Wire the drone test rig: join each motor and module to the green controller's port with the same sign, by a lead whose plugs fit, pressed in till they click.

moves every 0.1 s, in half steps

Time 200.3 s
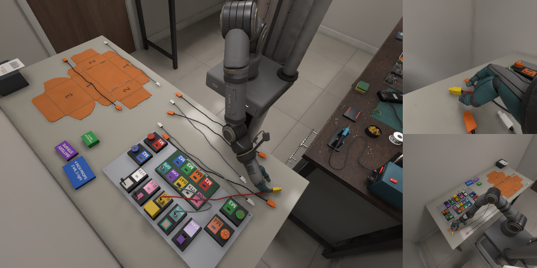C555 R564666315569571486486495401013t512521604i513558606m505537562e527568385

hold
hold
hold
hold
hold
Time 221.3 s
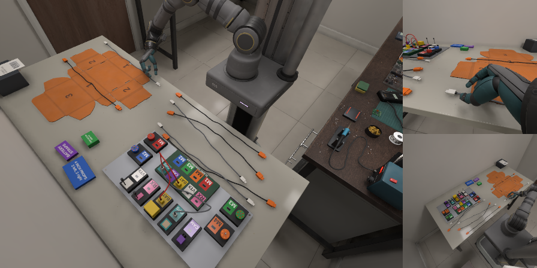C555 R450666449540570441421495439009t512524604i513555605m505537563e494580462

hold
R499500492500496500500
R497502484500490500500
R504506474500488500500
R511512471500490500500
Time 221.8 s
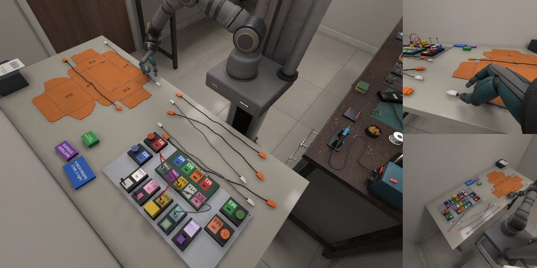C555 R450667446543570443424495436009t512524604i513555605m505537563e494581462

R520518470500494500500
R523522473
R522524475
R519524479
R513522486
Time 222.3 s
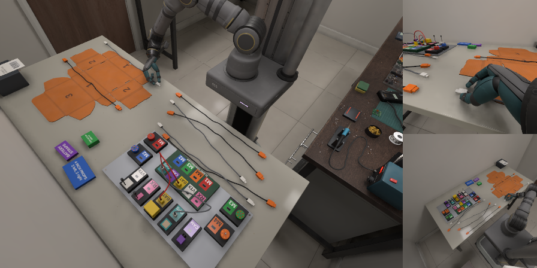C555 R454671441544570444425494434009t512524604i513555605m505537563e493581460

R508516492
R503512497
Rt497498501
Rt497502501i500496500
hold
Rt497504500i500496500
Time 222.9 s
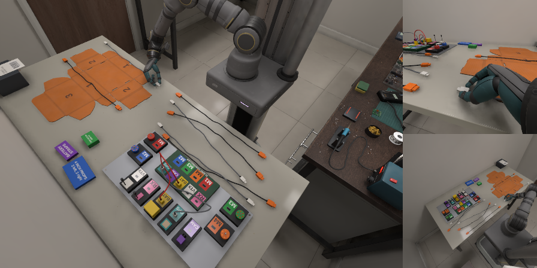C555 R455672441544570444425494434006t516527605i513553606m505537563e493581460

Rt496505500i500494500
Rt496505500
Rt497501499i500496499
Rt497507497i501492497m500500499
Rt498514494i502486494m500500497
